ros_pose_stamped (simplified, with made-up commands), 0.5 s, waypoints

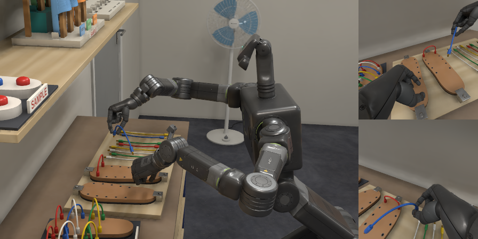R 602 -51 151, 17 45 -88, 99 -8 15, 1, tips 16 35 124, 16 57 125, 6 45 64, -10 42 57, -22 41 52. L 483 210 87, -7 -46 -88, -99 15 0, 10, tips 15 -29 125, 15 -64 125, 7 -43 74, -10 -41 66, -22 -39 60. Base. Camera 469 1746 911, -6 -93 -37, -100 5 3
right_pose: {position: {x: 0.6023, y: -0.0507, z: 0.1509}, orientation: {x: -0.700, y: -0.670, z: -0.222, w: 0.106}}
right_gripper: {position: 0.0011}
right_thumb: {thumb_x: 0.0159, thumb_y: 0.0349, thumb_z: 0.1243}
right_index: {index_x: 0.0164, index_y: 0.0572, index_z: 0.1252}
right_middle: {middle_x: 0.0064, middle_y: 0.0449, middle_z: 0.0643}
right_ring: {ring_x: -0.0098, ring_y: 0.0418, ring_z: 0.0573}
right_little: {little_x: -0.0217, little_y: 0.0411, little_z: 0.0518}
left_pose: {position: {x: 0.4831, y: 0.2100, z: 0.0867}, orientation: {x: 0.633, y: -0.735, z: 0.157, w: 0.184}}
left_gripper: {position: 0.0099}
left_thumb: {thumb_x: 0.0152, thumb_y: -0.0291, thumb_z: 0.1246}
left_index: {index_x: 0.0154, index_y: -0.0645, index_z: 0.1254}
left_middle: {middle_x: 0.0067, middle_y: -0.0434, middle_z: 0.0739}
left_ring: {ring_x: -0.0095, ring_y: -0.0405, ring_z: 0.0659}
left_little: {little_x: -0.0216, little_y: -0.0387, little_z: 0.0597}
base: {forward: 0.0000, left: 0.0000, turn_left: 0.000}

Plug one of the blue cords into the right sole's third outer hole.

right_pose: {position: {x: 0.5881, y: 0.0162, z: 0.1263}, orientation: {x: -0.758, y: -0.578, z: -0.246, w: 0.175}}
right_gripper: {position: 0.0004}
right_thumb: {thumb_x: 0.0171, thumb_y: 0.0420, thumb_z: 0.1223}
right_index: {index_x: 0.0170, index_y: 0.0509, index_z: 0.1239}
right_middle: {middle_x: 0.0063, middle_y: 0.0450, middle_z: 0.0642}
right_ring: {ring_x: -0.0098, ring_y: 0.0419, ring_z: 0.0572}
right_little: {little_x: -0.0209, little_y: 0.0403, little_z: 0.0523}
left_pose: {position: {x: 0.4831, y: 0.2104, z: 0.0868}, orientation: {x: 0.632, y: -0.736, z: 0.159, w: 0.181}}
left_gripper: {position: 0.0096}
left_thumb: {thumb_x: 0.0152, thumb_y: -0.0295, thumb_z: 0.1248}
left_index: {index_x: 0.0152, index_y: -0.0643, index_z: 0.1253}
left_middle: {middle_x: 0.0066, middle_y: -0.0434, middle_z: 0.0734}
left_ring: {ring_x: -0.0095, ring_y: -0.0406, ring_z: 0.0660}
left_little: {little_x: -0.0215, little_y: -0.0387, little_z: 0.0597}
base: {forward: 0.0000, left: -0.0004, turn_left: 0.000}
